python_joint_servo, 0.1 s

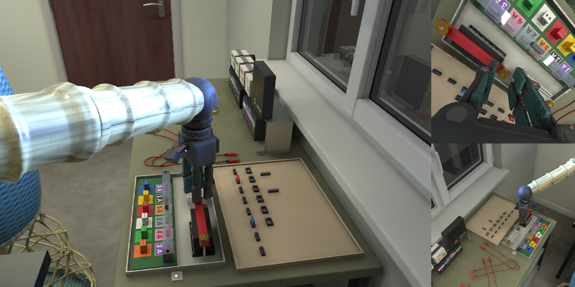R joints 119 25 67 110 -68 -74 -145, 648 27 106, 0 0 -100, -65 76 0, 30. Torso joints 488. Base. Camera 804 -604 620, -15 84 -51, 98 18 0
arm.servo_j([2.079, 0.443, 1.175, 1.911, -1.179, -1.286, -2.535])
arm.gripper.move(0.030)
torso.move(0.488)
base.move(0.000, 0.000, 0.000)

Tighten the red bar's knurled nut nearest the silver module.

arm.servo_j([2.070, 0.439, 1.164, 1.916, -1.192, -1.270, -2.528])
